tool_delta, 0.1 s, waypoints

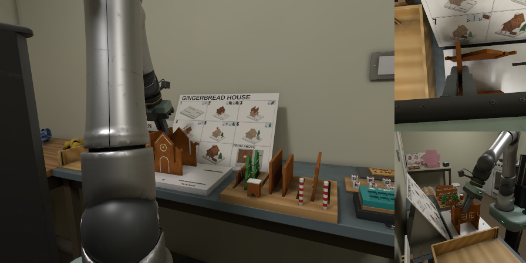R -123 156 883, 20 90 39, 89 0 -46, 6. Base. Camera 299, -1 18 98, 100 4 0

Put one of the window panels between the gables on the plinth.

R495500511500500500498
